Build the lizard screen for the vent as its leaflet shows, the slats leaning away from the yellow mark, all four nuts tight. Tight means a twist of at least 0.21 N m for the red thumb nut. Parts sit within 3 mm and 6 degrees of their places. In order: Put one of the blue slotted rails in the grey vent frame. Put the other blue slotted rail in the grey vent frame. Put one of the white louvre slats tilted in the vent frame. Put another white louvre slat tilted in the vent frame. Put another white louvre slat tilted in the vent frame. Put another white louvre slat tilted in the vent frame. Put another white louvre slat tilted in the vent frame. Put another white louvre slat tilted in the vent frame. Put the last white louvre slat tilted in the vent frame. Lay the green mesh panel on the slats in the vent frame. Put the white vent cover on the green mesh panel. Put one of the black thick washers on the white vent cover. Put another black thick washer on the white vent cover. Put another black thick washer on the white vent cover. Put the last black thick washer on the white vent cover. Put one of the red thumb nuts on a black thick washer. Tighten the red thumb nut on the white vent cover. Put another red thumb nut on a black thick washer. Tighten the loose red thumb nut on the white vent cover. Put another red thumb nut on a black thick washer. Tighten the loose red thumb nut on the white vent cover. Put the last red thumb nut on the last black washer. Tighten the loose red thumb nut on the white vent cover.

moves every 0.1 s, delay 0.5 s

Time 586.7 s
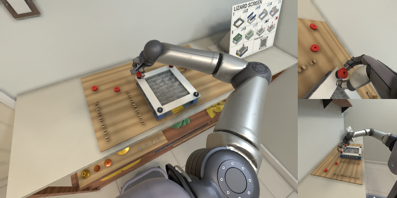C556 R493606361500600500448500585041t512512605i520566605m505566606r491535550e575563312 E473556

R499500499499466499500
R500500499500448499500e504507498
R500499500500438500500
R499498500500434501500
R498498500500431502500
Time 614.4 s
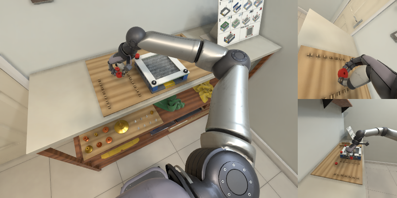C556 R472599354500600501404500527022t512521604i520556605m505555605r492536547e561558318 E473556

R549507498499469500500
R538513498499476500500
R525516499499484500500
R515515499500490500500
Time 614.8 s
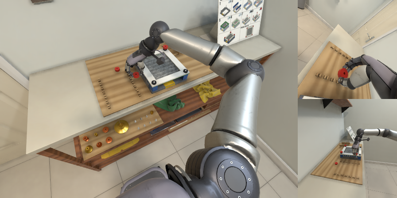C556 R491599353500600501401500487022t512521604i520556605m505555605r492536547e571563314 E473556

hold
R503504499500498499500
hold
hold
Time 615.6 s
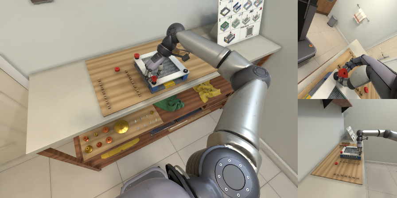C556 R509605353500600500413500450022t512521604i520556605m505555605r492536547e576566311 E473556

R500505499
R500504499
hold
hold
R499499499t502513497m500493497
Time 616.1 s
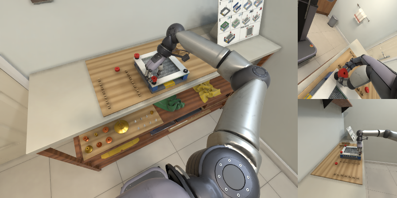C556 R510606353500600500413500450022t512521604i520556605m505555605r492536547e576566311 E473556

hold
hold
hold
R500499499500523500500
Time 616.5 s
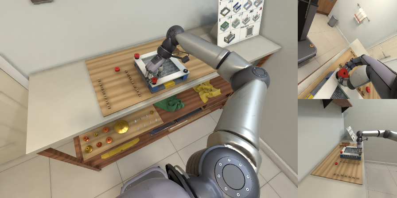C556 R510607353500600500413500450022t512521604i520556605m505555605r492536547e576566311 E473556

R500499500501546500500
R500499499501565500500
R500499499501572501500
R500499499500572501500
R500499499501570502500
R500498499501553502500
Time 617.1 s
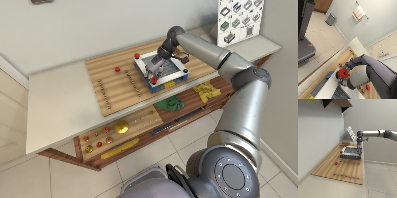C556 R510607353501600500406501467022t512521604i520556605m505555605r492536547e580566309 E473556

R499498499501532502500
hold
hold
Rt504513497
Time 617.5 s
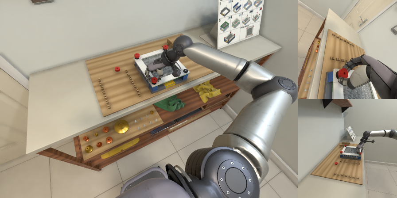C556 R510607353502600500406502533022t511521604i520556605m505556605r492536547e588566301 E473556

hold
Rt503511497m500494498
Rt501505499i500497499m500498499
Rt499500500i500501500m500501500
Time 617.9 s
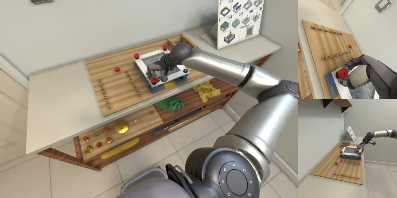C556 R510607353500600500424500565022t511521604i520556605m505556605r492536547e590566298 E473556

Rt499498500i500502500m500502500
Rt500497500i500503500m500503500
Rt500496500i500504500m500504500
Rt501492500i500509500m500510500r500499503
Rm500508500r500498505
R500500500r500498506
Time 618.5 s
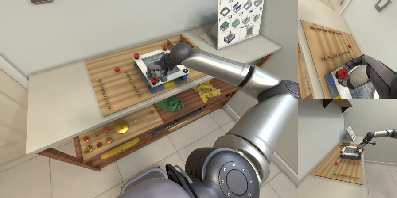C556 R510607353500600500424500565024t512520604i520557605m505557605r492536547e590566298 E473556

Ri500502500r500499505
R500500500500499500500r500500504
R499500499500483500500
R499500499500463500500e496503506
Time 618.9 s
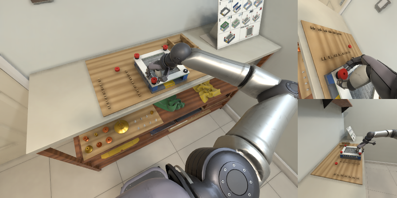C556 R510607353500600500424500565037t512514604i520564605m505564605r492535548e590566298 E473556

R499500499500444500500
R499499500500433500500
R498498500500427501500
R497498499500424502500e461501535
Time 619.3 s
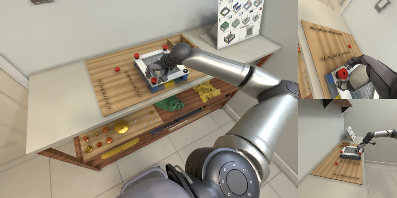C556 R510607353500600500424500565044t512511604i520567605m505567605r492534555e590566298 E473556

R497498498500424502500
R498499498500424502500
R498499498500438502500
R499498498499460501500
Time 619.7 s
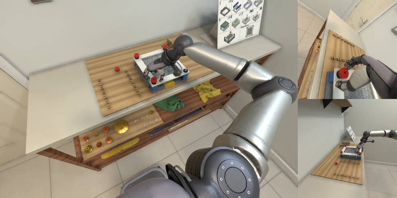C556 R510607353502600499401502513044t512511604i520567605m505567605r492534555e588566301 E473556

hold
hold
R500499499
hold
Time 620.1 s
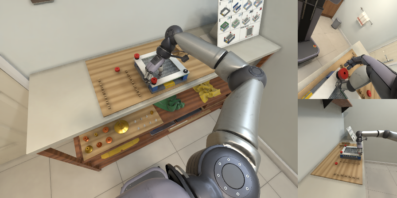C556 R510608353500600500429500430044t512511604i520567605m505567605r492534555e571567314 E473556

Re499503500
R498500498
R497501495
R498500489
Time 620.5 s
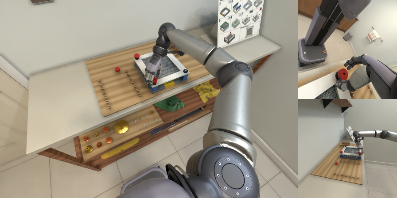C556 R510608353500600499441499419044t512511604i520567605m505567605r492534555e567566316 E473556

R501500482
R501500477
R498499476
R491499478t502504500
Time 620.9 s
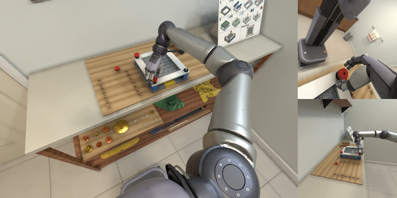C556 R510606353500600499441499419044t512511604i520567605m505567605r492534555e567565317 E473556

R483499483t502507500
R478499491t500509500
R476500501t497509500
R480500511t494508500
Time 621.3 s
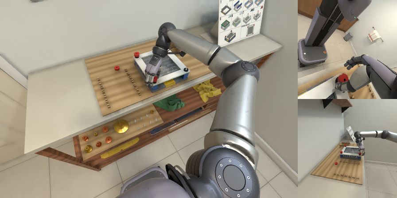C556 R510606348500600500441500419048t511506604i520567605m505567605r492534555e570565315 E473556

R486501519t492503500e480502510
R497501522t492499500e485502507
R507501521t493495500e491502504
R515501515501500500500t496493500e501503500
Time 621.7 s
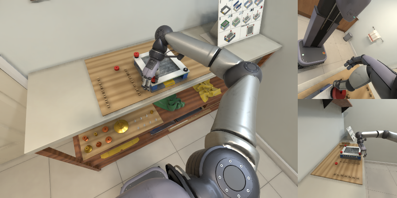C556 R505606343500600499441500419044t519510604i520567605m505567605r492534555e570565315 E473556

R520500507t499491500
R521500497t502490500
R518500488t504491501
R511499480t507494501
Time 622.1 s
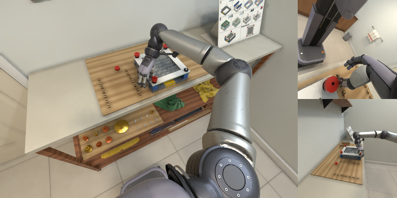C556 R502606348500600499441499419035t511520604i520567605m505567605r492534555e566565317 E473556

R503499477t508498501
R493499478t508503501
R484499483t506507500
R479499491t504509500
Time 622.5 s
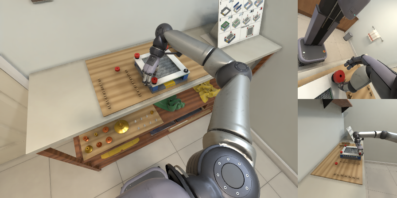C556 R508608350500600500441500419044t505510603i520567605m505567605r492534555e567567316 E473556

R477499501t500511500
R480499510t496511500
R486500518t492508500
R495501522t490502500
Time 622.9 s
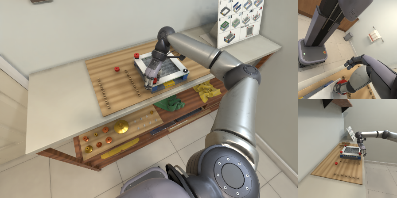C556 R508608345500600500441500419053t514502604i520567605m505567605r492534555e571567314 E473556

R506502522t490497501
R515501516t491492501
R521501508t495489501
R522501497t499488501
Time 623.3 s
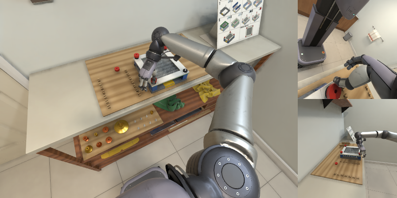C556 R502607346500600500441500419036t521518604i520567605m505567605r492534555e567566317 E473556

R519500488t503489501
R511500481t507493501
R503499477t509497501
R493499478t509502500e508505496
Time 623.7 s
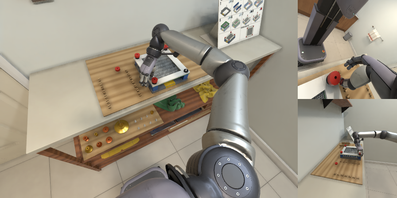C556 R504607351500600500441500419035t508520604i520567605m505567605r492534555e565566318 E473556

R484499483t507506500e500505500
R479499492t504510500e491503505
R477499501t500511500
R480499510t496511500
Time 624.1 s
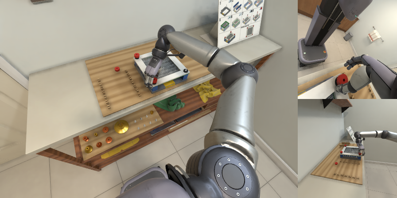C556 R509608348500600500441500419051t507504604i520567605m505567605r492534555e570566315 E473556

R485499517t491509500
R495500522t489503500
R506501522t490497501
R515502516t491493501
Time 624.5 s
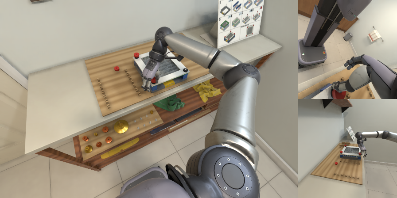C556 R505607344500600500441500419048t523507604i520567605m505567605r492534555e569566315 E473556

R521501508t495489501
R522501497t499488501
R519500488t503489501
R512500481t507493501
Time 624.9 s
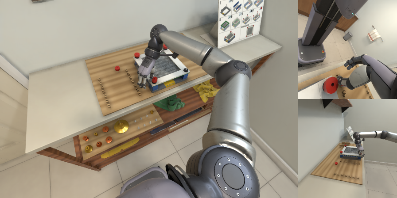C556 R503606349500600500441500419033t514522603i520567605m505567605r492534555e566566318 E473556

R503499477t509497501
R492499479t509502501
R484499483t508506500
R479499491t505509500
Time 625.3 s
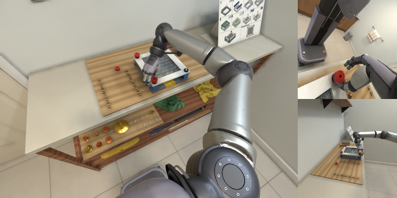C556 R508607350500600500441500419046t504509604i520567605m505567605r492534555e569566315 E473556

R477499500t500511500
R480499510t496511500
R485500518t492509500
R495501522t489503500
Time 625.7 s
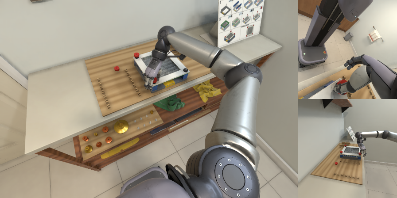C556 R508607345500600500441500419053t513501604i520567605m505567605r492534555e571566314 E473556

R506501522t490497500
R515501516t491493501
R521501508t495489501e508505497
R521501504t499487501
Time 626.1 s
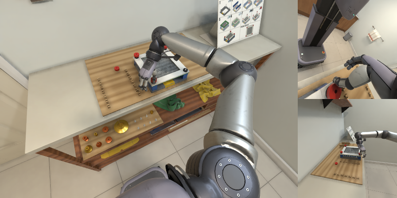C556 R503607345500600500441500419039t523515604i520567605m505567605r492534555e568565316 E473556

R519501505t503488501
R514500506t507492501
Rt505498500
Rt503502500
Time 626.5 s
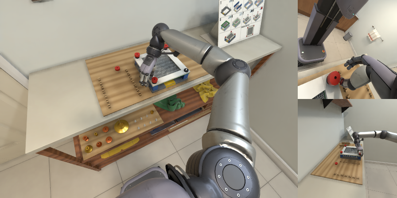C556 R504607351500600500441500419034t508520603i520567605m505567605r492534555e565565317 E473556

Rt502503500
Rt501503500
hold
Ri500499500
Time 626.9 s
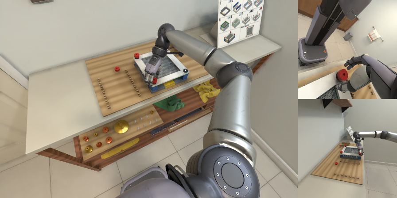C556 R510608352500600500441500419047t510507604i520567605m505567605r492534555e567567316 E473556

Rt500505500i500495500m500496500
Rt500505500
Rt500505500i500495500m500496500
Rt500504500i500495500m500496500
Rt500504500i500495500m500496500
Rt500504500i500495500m500496500
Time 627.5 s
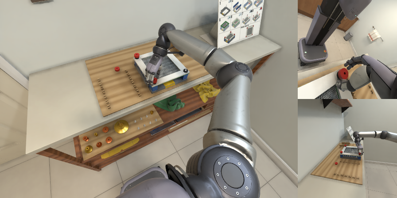C556 R510608353500600500441500419043t512511604i520567605m505567605r492534555e567567316 E473556

Rt500504500i500495500m500496500
Rt500504500i500495500m500496500
Rt500499500i499500500m500496500
Rm500498500
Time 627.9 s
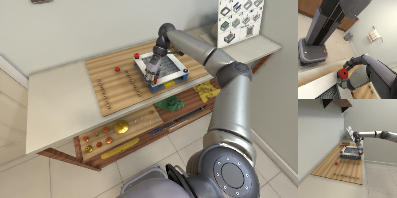C556 R510608353500600500441500419031t513517604i520560605m505562605r492534555e567567316 E473556

Rt501509498i499495498m500498499r500500499
Rt501517496i499490498m500494498r500500497
Rt501513497i499492498m500495498
Rt501513497i499492498m500494498
R499499499500514500500t501514497i499491498r500500498
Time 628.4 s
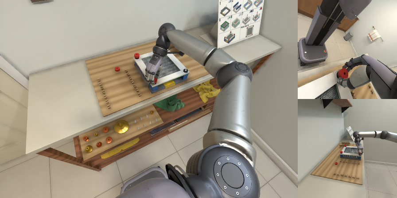C556 R510608353500600500441500419026t513518605i520556606m505557605r492534555e567567317 E473556

R499499500500536500500t501515496r500500498
R499499500500557500500m499494498r500500498
R499499500500569500500t501516495i498491497m499493497r500500498
R499499500500574501500t502518495i498490497m499491497r500500498e548503463
R499499501500575501500t503520494i498489496m500490496r500501498
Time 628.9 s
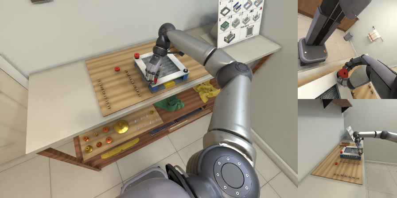C556 R510608353500600500441500419023t513520604i520555605m506556605r492534552e568567316 E473556

R499499501501562502500r500501498
R499499501501540502500t505519494
hold
Rt507520494r500501499
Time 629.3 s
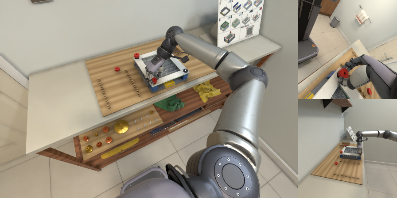C556 R510608353501600500410501456022t512521604i520555606m505556605r492534550e577567311 E473556

hold
hold
R499499502500504500500
R499499502500521500500t509520494
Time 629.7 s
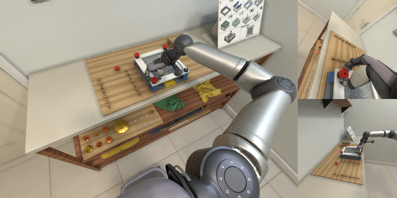C556 R510607353500600500403500526021t509521604i521554605m506556605r492535548e589566301 E473556

R499499502500540500500
R499499502501541500500
R499498502501529501500
hold
